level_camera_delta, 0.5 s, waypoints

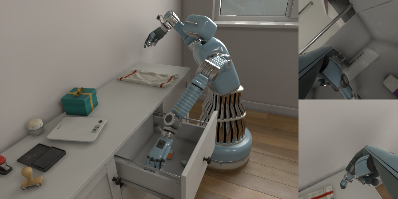R -46 419 1572, -49 65 -58, -49 34 80, 14, tips 17 62 127, 16 116 128, 7 70 82, -9 63 71, -21 61 63. L -35 786 758, 0 100 -1, 56 1 83, 64, tips 16 -29 126, 16 -149 127, 7 -69 81, -9 -63 72, -21 -61 62. Camera 806, -4 48 88, 100 7 0

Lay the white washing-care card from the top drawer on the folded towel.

R500500500500500500498t499501500i500500500m500499500r500500500l501499500 L499509498500500500501t500500500i501500500m500500500r500500500l501500500
